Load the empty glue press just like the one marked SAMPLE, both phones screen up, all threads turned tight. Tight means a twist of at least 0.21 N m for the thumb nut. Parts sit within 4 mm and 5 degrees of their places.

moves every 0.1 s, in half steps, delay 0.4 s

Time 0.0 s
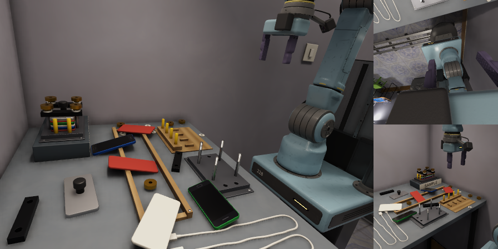C520 R561501388500600500458500591072e627448435

hold
R500494500
R500482500e500482500
R500466500e500464500
R500454500e500456500
R500448500e500458500
R500454500e500460500
R500462500e500460500
R500472500e500460500
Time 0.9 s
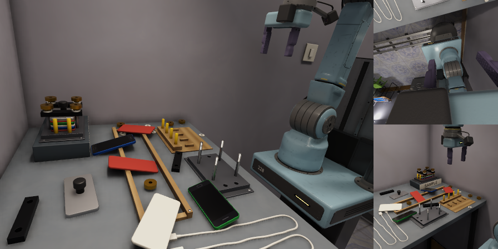C520 R561495388500600500458500591072e627444435

R500486500e500472500
hold
hold
hold
hold
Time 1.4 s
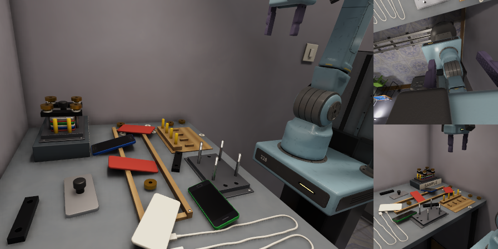C520 R561484388500600500458500591072e627433435

R500488500
R496482500500500500494
R474506506
R450538514500500500489
R438564518
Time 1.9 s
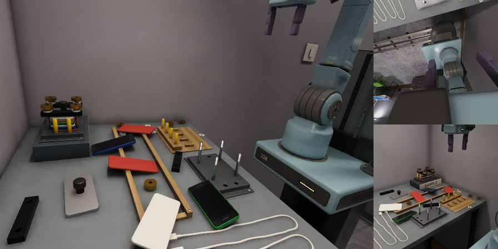C520 R561484388500600500458500591072e627432435

R436576520500500500493
R434582520
R432586519500500500494
R434586519
R436584518500502502493
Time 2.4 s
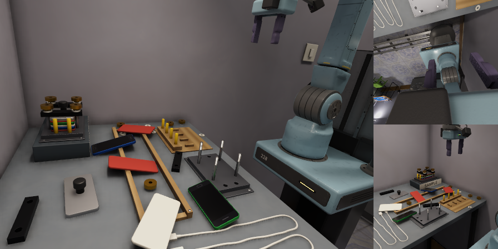C520 R548495391500600500458500591054e618431431

R434584517
R434584519500500502493
R434586519
R434584519500500502493
R432584519
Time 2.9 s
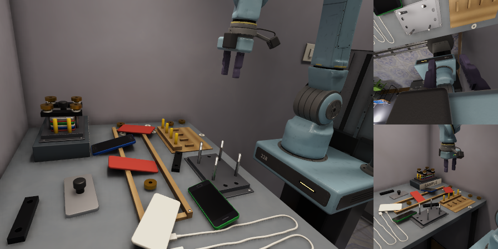C520 R531516396501600500458500591042e602431424

R434584517500502500494
R434586517
R436582518500500502497
R452568514
R470554508
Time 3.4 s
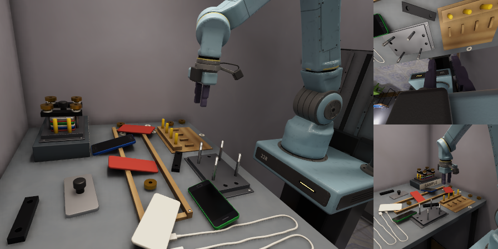C520 R511541401501600500458500591024e573440417

R484530504
R494510502
hold
hold
hold
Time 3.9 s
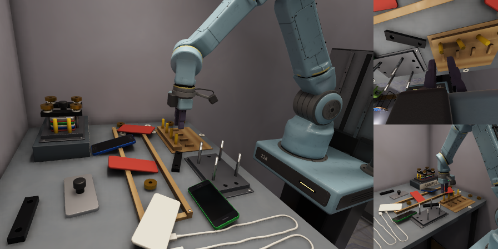C520 R500558404500600500458500591021e558449415

hold
R498514500
R496526500
R498530500
R500526500
R500524500
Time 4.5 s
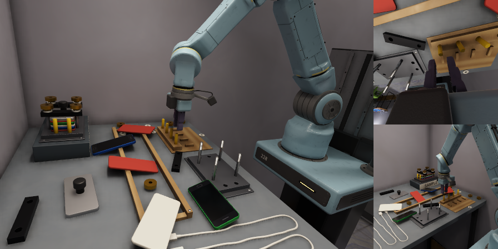C520 R500558404500600500458500591021e557449415

R498522500
R498514504
R496504508
hold
hold
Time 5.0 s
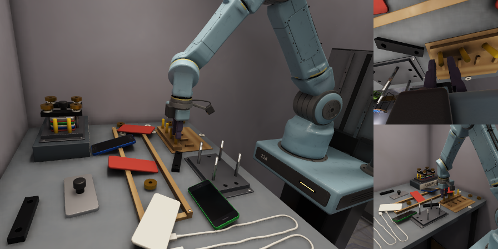C520 R499566404500600500458500591021e552453414

R500500500502500500479
hold
hold
hold
hold
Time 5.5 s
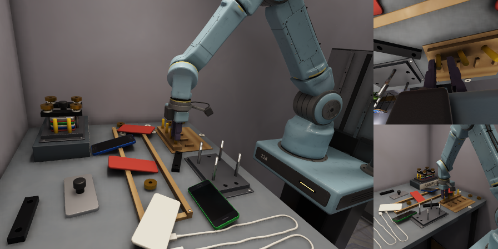C520 R499567405500600500458500591021e551454414

hold
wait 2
R500474500
R502448496
R518430480
R534428462
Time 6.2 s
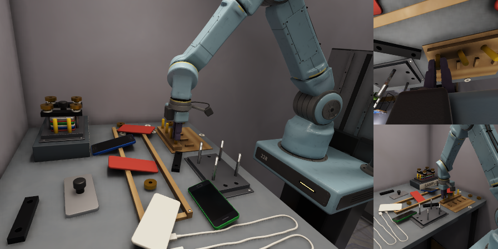C520 R499567405500600501458499591008e551454414

R550432444
R559444432
R563452426
R565458426
R565486428
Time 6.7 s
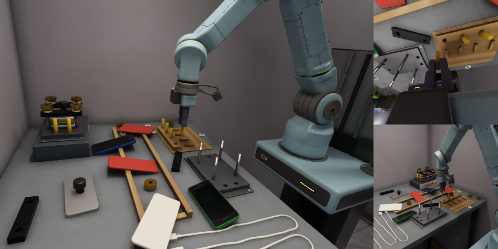C520 R504552400499600501458499591008e561447413

R563520426
R563542426
R565552428
R561554432498500500500
R554554438
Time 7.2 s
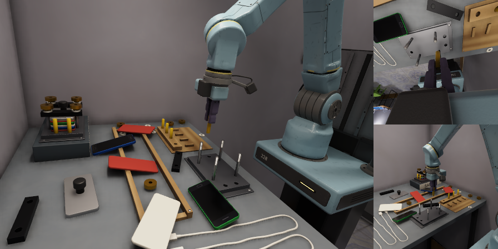C520 R522543380500600501458499591008e577440409

R536552460
R516546482
R504526496
hold
R500500500
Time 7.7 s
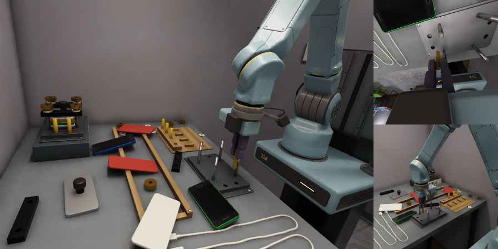C520 R538557362500600500458500591008e578443398

hold
hold
hold
hold
R502506500
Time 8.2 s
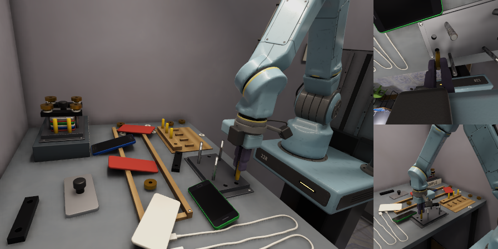C520 R539562361500600500458500591008e575445393

R504514498
R502518498
R500516500
R500516500
R500516500
R500510500
hold
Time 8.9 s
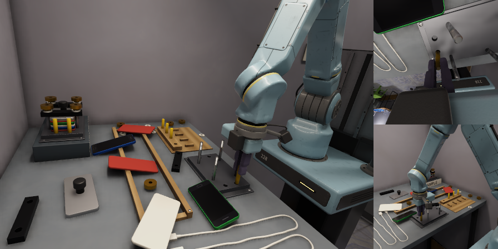C520 R539565360500600500458500591008e574446392

hold
R500500500500500500510
R500500500500500500508
hold
hold
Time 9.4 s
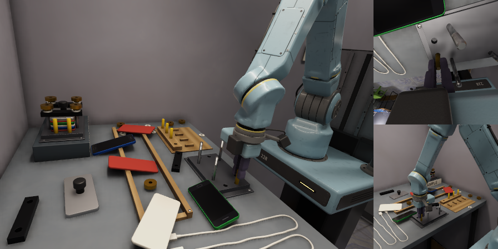C520 R539567361500600500458500591008e572448391

R500500498
R502498496
R502482496
R500458498
R496436504
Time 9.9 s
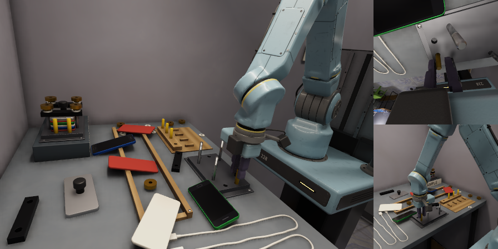C520 R539567361500600500458500591017e572448391

R492418510
R478424528
R458450554
R441474572
R437486576
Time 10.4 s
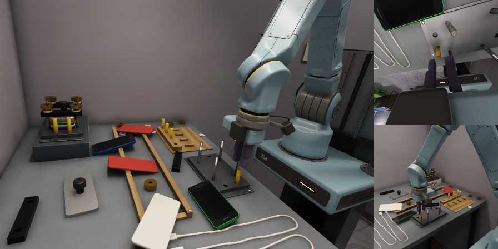C520 R539557361500600500458500591017e577444395

R437492576
R437496578
R437502578
R437510578
R437516578500500500503
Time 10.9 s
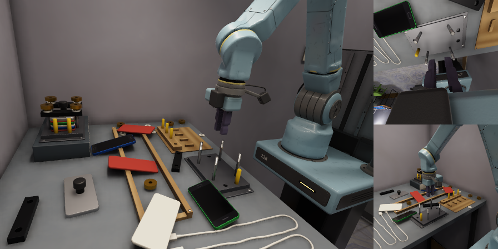C520 R524546379500600500458500591017e577440408

R439518576
R439518576500500500504
R439518574
R448526564
R466536542
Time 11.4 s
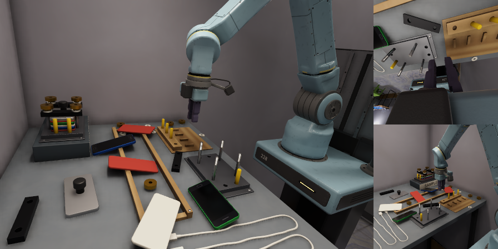C520 R508548398500600500458500591019e569443413

R484542522
R494538508
R500528500
hold
R500502500
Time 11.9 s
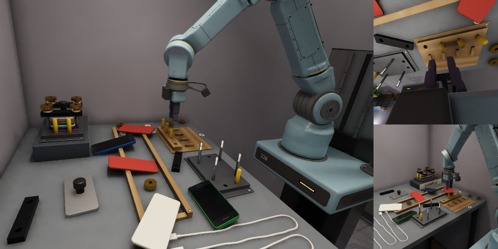C520 R495556414501600500458501591021e556449419

hold
hold
hold
R500514500
R500528500
R500532500
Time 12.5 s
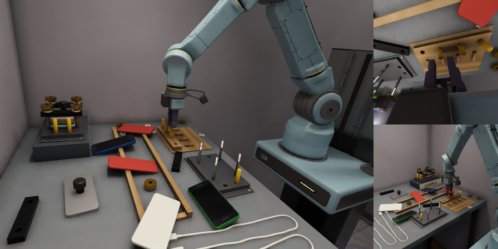C520 R495561414500600500458500591021e552452419

R500526502
R498514506
R496506508
hold
R500500502
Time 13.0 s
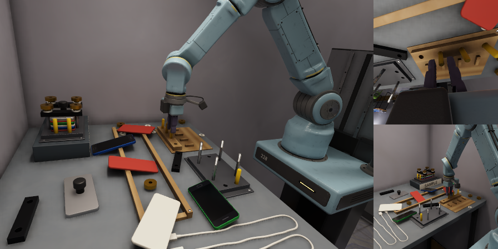C520 R495566414500600500458500591021e550454419

R500500502502500500479
hold
hold
hold
hold
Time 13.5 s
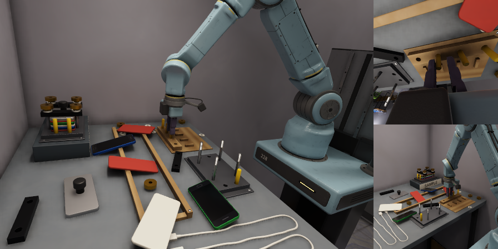C520 R494567416500600500458500591021e548455420

hold
hold
hold
hold
hold
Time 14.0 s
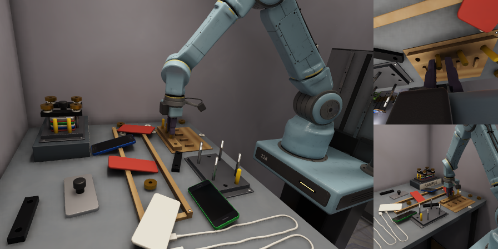C520 R494567416500600500458500591012e548455419

R500474500
R502448496
R514434478
R526434456
R540446436500500500500
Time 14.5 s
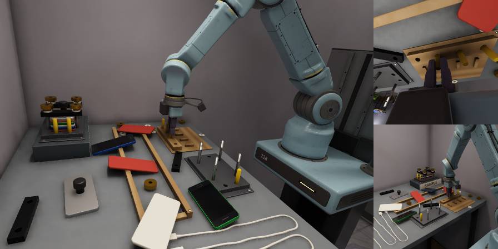C520 R494567416500600500458500591008e548455419

R547458426
R551462420
R551462418
R551466418
R551472418
